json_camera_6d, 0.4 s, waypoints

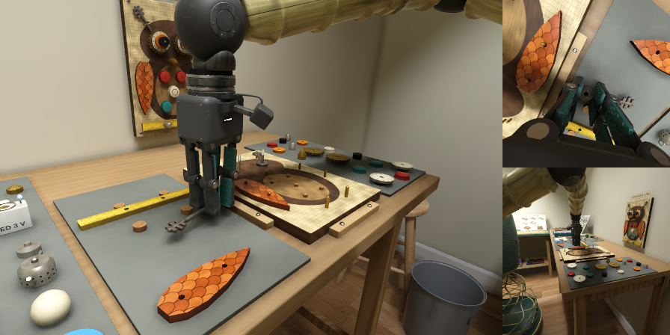R -58 42 430, -4 94 34, -55 26 -79, 21. Camera 1008, 3 -94 -34
{"arm": {"position": [-0.058, 0.042, 0.430], "rotation": [0.831, 0.218, -0.511, -0.555, 0.262, -0.790], "gripper": 0.021}}

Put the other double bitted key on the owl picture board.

{"arm": {"position": [-0.046, -0.023, 0.461], "rotation": [0.497, 0.314, -0.809, -0.867, 0.138, -0.479], "gripper": 0.000}}
